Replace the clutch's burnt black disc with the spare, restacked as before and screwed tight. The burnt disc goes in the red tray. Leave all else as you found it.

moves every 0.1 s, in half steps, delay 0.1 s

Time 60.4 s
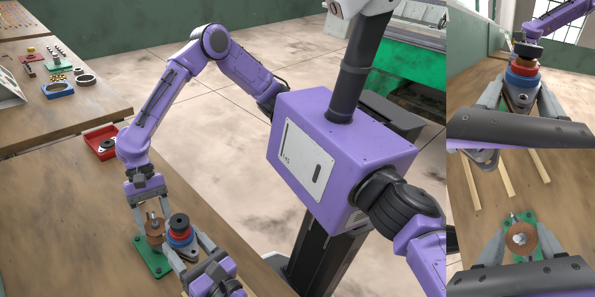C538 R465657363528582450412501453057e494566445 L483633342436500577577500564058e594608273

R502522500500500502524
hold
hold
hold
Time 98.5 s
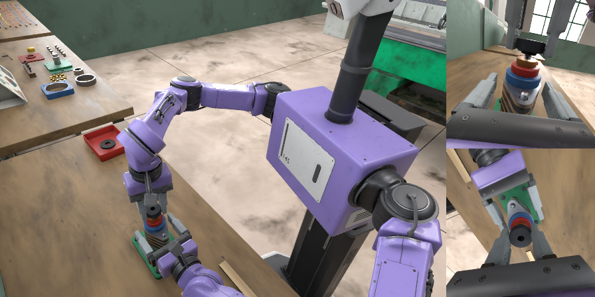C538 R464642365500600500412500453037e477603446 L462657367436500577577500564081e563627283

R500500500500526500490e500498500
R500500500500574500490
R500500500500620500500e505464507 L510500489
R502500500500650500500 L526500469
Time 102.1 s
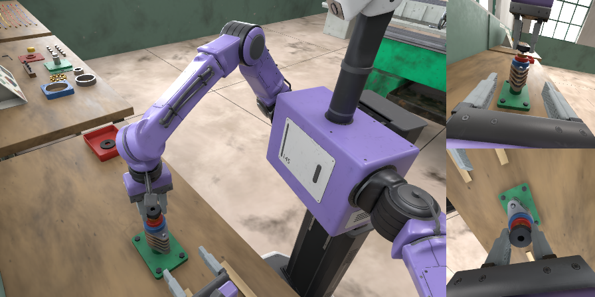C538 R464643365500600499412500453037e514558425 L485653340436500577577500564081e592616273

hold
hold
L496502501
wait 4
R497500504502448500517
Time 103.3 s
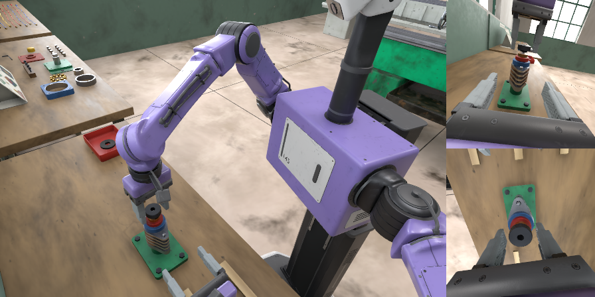C538 R464643365500600500445500417054e509558430 L484653340436500577577500564081e591616273

R500498500500332500500
R498498500500332500500
R500498500500332500500e444534541
R500500500500330498500
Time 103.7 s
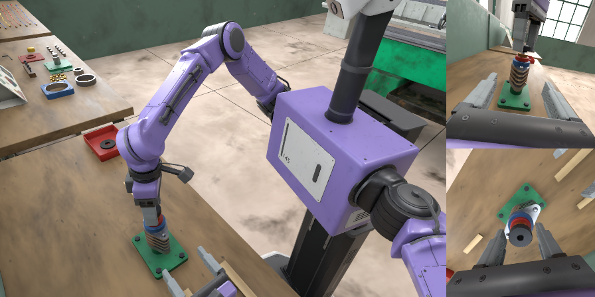C538 R464643365500600500530500405054e500562436 L484653340436500577577500564081e591616273

R500500500500330498500
R500500500500330498500e449546534
R500500500500332500500
R500500500498332500500
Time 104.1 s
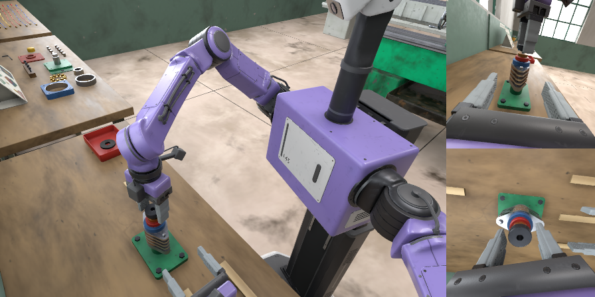C538 R464643365501600500593500464054e492569442 L484653340436500577577500564081e591616273

R500500500498332500500e456552524
R500500500500332500500
R500500500500332500500e461558519
R500500500500332500500
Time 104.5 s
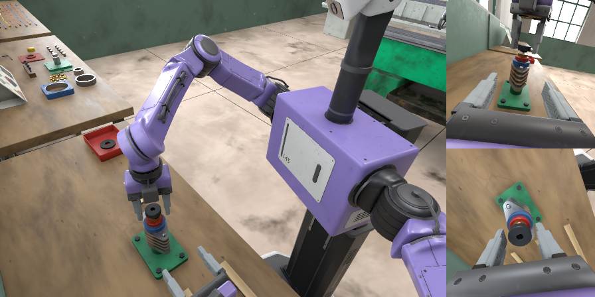C538 R464643365500600500587500550054e486577445 L484653340436500577577500564081e591616273

R500500500500330500500e466560510
R500498500500330500500
R500500500500330500500e473560506
R500500500500332500500
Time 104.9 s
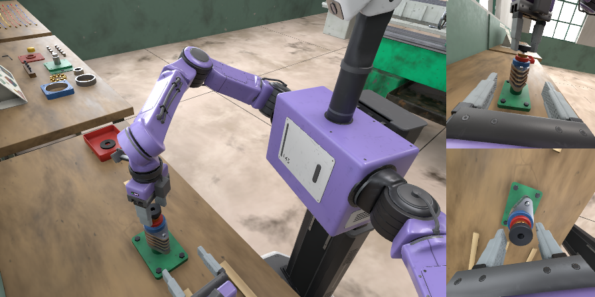C538 R464643365500600500515500599054e481585447 L484653340436500577577500564081e591616273

R500500500500332500500e479558503
R500500500500332498500
R500500500500332498500e484560500
R498500500500332500500
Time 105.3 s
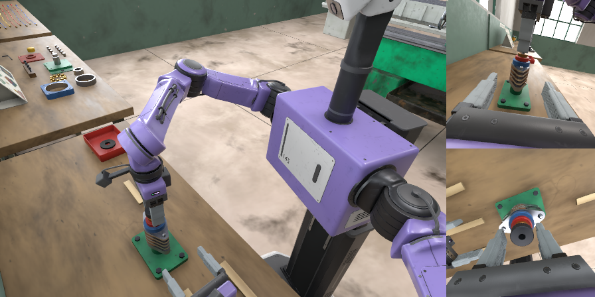C538 R464643365500600500432500573054e478594447 L484653340436500577577500564081e591616273

R500500500500348500460
R500500502500430500460e494528497
R502500500500526500460
R504500501500606500500
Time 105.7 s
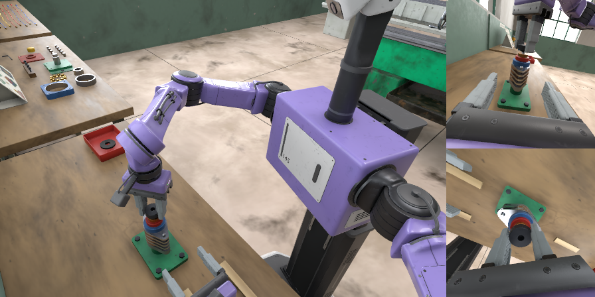C538 R464643365500600500401500515037e477599447 L484653340436500577577500564081e591616273

R502500500500648500500e512450504
R504500501500664500500
R504500501500670500500e516446502
R504500501500672500500
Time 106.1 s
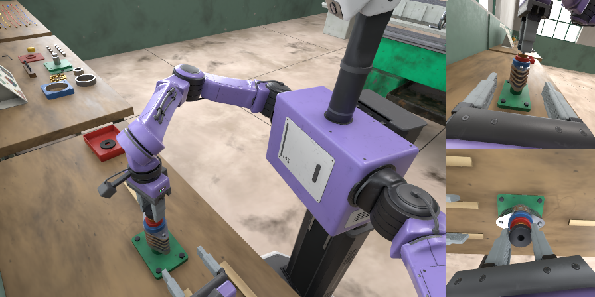C538 R464643365500600500428500569037e478594447 L484653340436500577577500564081e591616273

R504500499500672500500
R504500499500672502500e525442495
R504500499500672502500
R504500499500672502500e530446490
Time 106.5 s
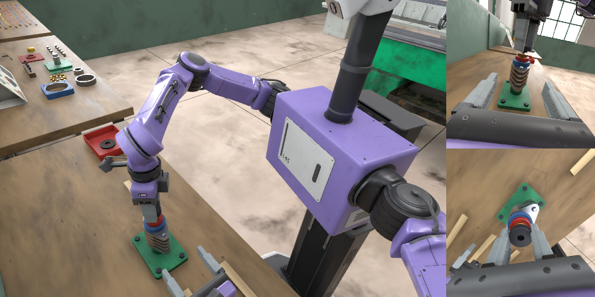C538 R464643365500600500509500600037e481585447 L484653340436500577577500564081e591616273

R504500499500674500500
R504500499500674500500e534446484
R503502496500674502500
R503502496500672502500
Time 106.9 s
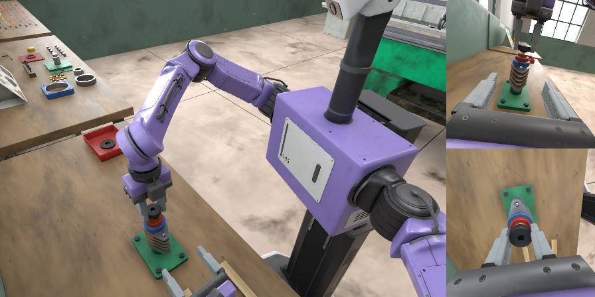C538 R464643366501600500589499546037e487575444 L484653340436500577577500564081e591616273

R503502496500672502500e544448474
R503502496500672502500
R501502496500672502500
R500502498502672502500e553456465
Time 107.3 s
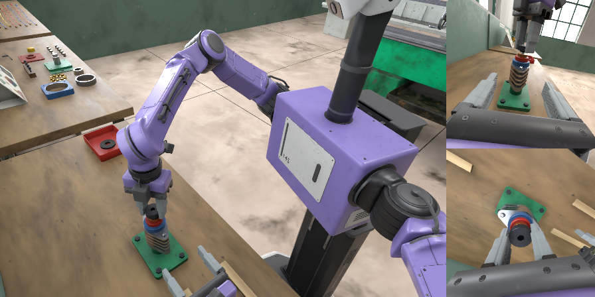C538 R464643365501600500591499459037e494567440 L484653340436500577577500564081e591616273

R500502498502674502500
R498502498502674502500
R498502498502674502500e558468457
R498502500502672502500
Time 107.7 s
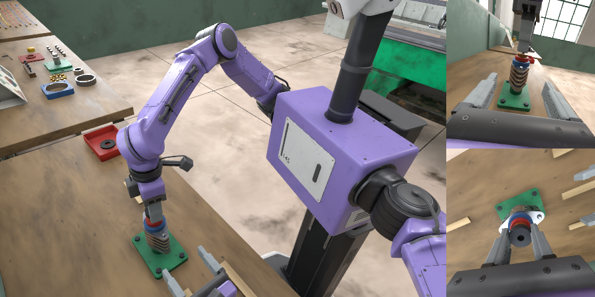C538 R464643365501600500536499407037e500562436 L484653340436500577577500564081e591616273

R498502500502672502500
R498502500502672502500
R498502500502664502500e555490453
R498500502502622500500
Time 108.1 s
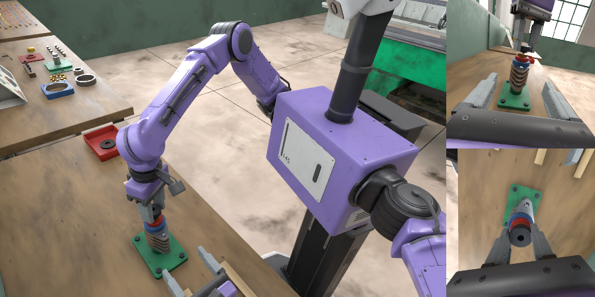C538 R464643365501600499440500420037e511558428 L484653340436500577577500564081e591616273

R498500502502574500500
hold
hold
hold
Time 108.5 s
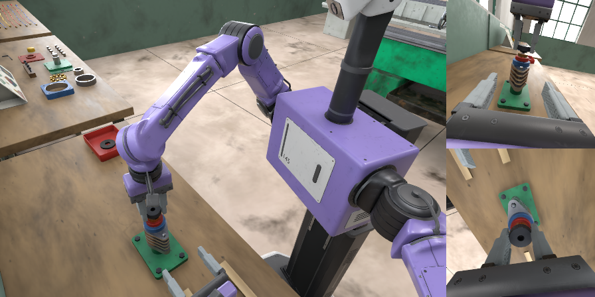C538 R464643365500600500413500450037e514558426 L485653340436500577577500564081e591616273

hold
R500500502502452500517
R500500502500400500500
R500500500500358498500
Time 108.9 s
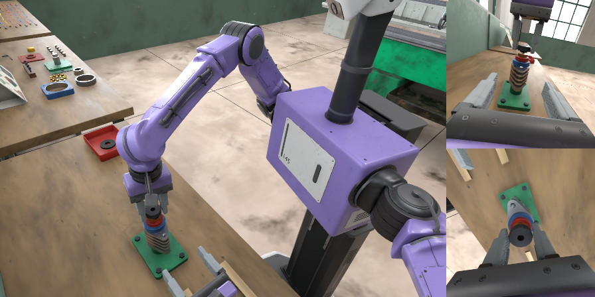C538 R464643365500600500417500444054e512558427 L484653340436500577577500564081e591616273

R500502500500340498500
R500500500500334500500e442520545
R500500500500332500500
R500498500500332500500
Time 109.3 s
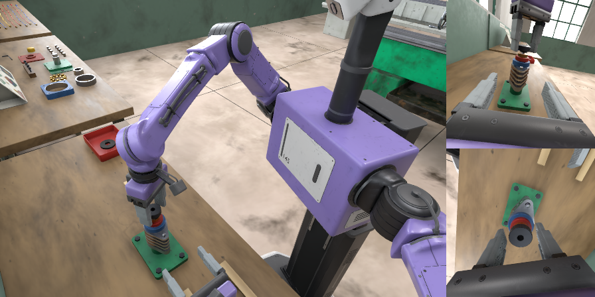C538 R464643365500600500486500401054e504560433 L484653340436500577577500564081e591616273

R500500500500332498500
R500500500500332498500e442540539
R500500500500332498500
R498500500498332500500
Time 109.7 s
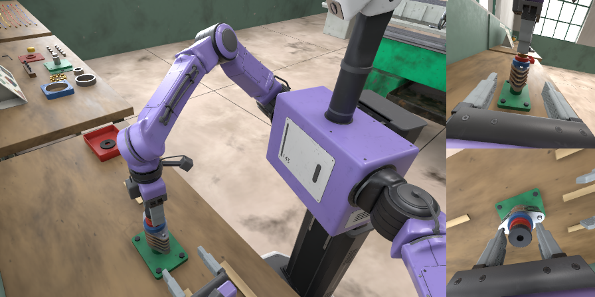C538 R465643365500600500568500427054e496566439 L484653340436500577577500564081e591616273

R498500500498330500500e451548532
R500500500500330500500
R500500500500330500500e456554524
R500498500500332500500
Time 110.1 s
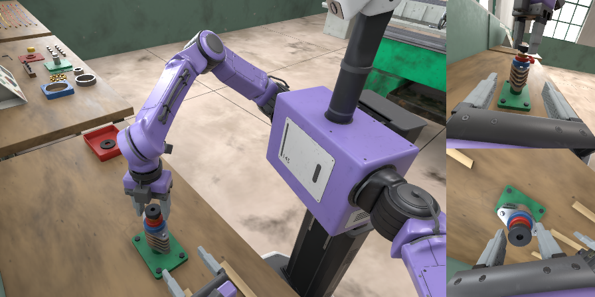C538 R464643365500600500600500508054e489573444 L484653340436500577577500564081e591616273

R500500500500332500500e461558519
R500500500500332500500
R500500500500332500500
R500500500500332498500e472558510
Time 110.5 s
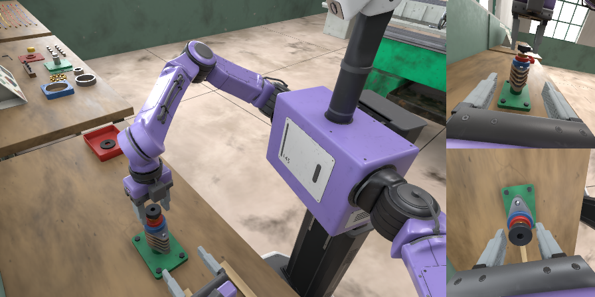C538 R464643365500600500565500576054e484579446 L484653340436500577577500564081e591616273

R500500500500332498500
R500500500500330500500e475562507
R500500500498330500500
R500500500498330500500e481558504
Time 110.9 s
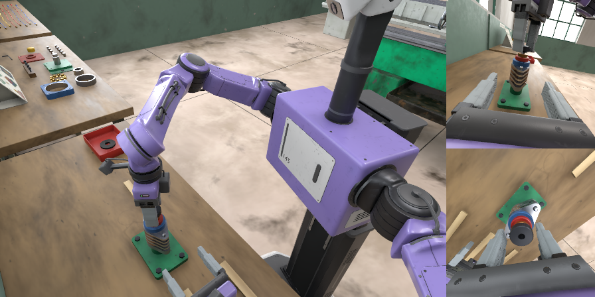C538 R464643365500600500471500596054e479590447 L484653340436500577577500564081e591616273

R500500500500332500500
R500500500500332500500e487560494
R500500500500348500460
R500500500500430500460
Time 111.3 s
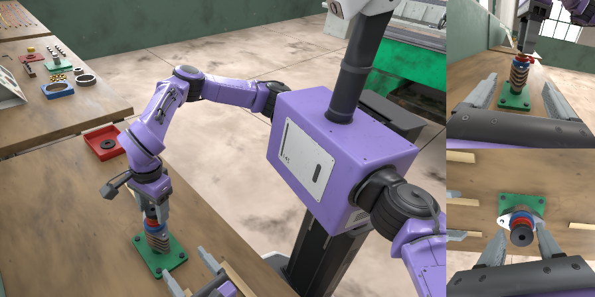C538 R464643365500600500407500537053e477599447 L484653340436500577577500564081e591616273

R500500500500528500460e502492500
R502500500500608500500
R502500500500648500500e510454501
R504500501500664500500
